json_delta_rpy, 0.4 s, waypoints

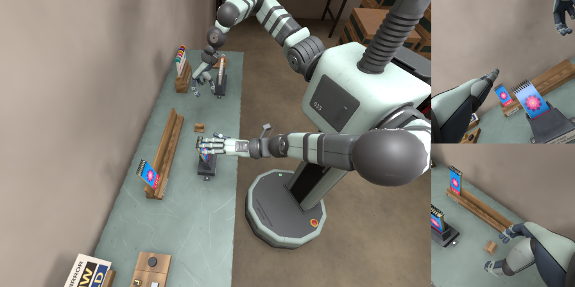R 421 -323 219, -10 45 -89, 81 -48 -34, 50, tips 13 8 105, 20 70 105, 5 71 106, -8 33 55. L 466 -69 170, 34 -44 -83, -83 28 -49, 25, tips 47 -87 62, 22 -120 81, 3 -129 86, -15 -119 86. Base. Camera 648 300 758, -24 -55 -80, -92 40 0

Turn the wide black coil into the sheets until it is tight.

{"right": {"position": {"x": 0.1, "y": -0.8, "z": -0.7}, "thumb": {"thumb_x": 0.2, "thumb_y": 0.1, "thumb_z": 0.0}, "index": {"index_x": 0.0, "index_y": 0.0, "index_z": -0.3}, "middle": {"middle_x": 0.0, "middle_y": 0.2, "middle_z": 0.0}, "ring": {"ring_x": 0.0, "ring_y": 0.0, "ring_z": -0.6}}, "left": {"position": {"x": -1.0, "y": 6.9, "z": -0.8}, "rotation": {"roll": 0.1, "pitch": 0.0, "yaw": 0.0}, "thumb": {"thumb_x": 0.1, "thumb_y": -0.3, "thumb_z": 0.1}, "index": {"index_x": -0.1, "index_y": 0.0, "index_z": 0.0}, "middle": {"middle_x": 0.1, "middle_y": 0.7, "middle_z": 0.7}, "ring": {"ring_x": -0.4, "ring_y": -2.5, "ring_z": -3.6}}, "base": {"forward": -0.1, "left": 0.1, "turn_left": 0.0}}
